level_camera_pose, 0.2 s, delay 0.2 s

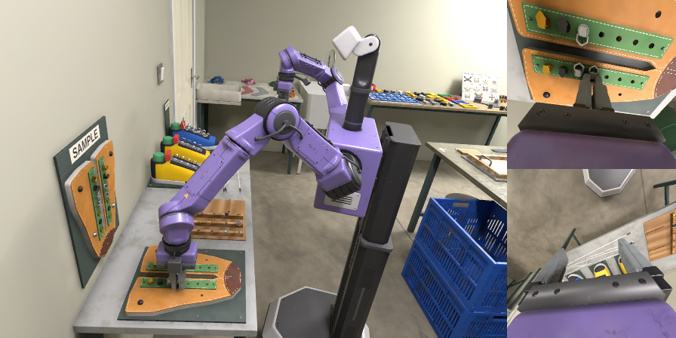R 153 389 1340, 0 100 0, -25 0 -97, 94. L -147 675 635, 0 100 0, 100 0 4, 9. Base. Camera 707, 4 45 89, 100 -8 0
R538597585500600500475500403094 L463669409500600500600500504009 B500500500

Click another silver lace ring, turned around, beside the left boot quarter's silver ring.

L463668409500600500600500504024
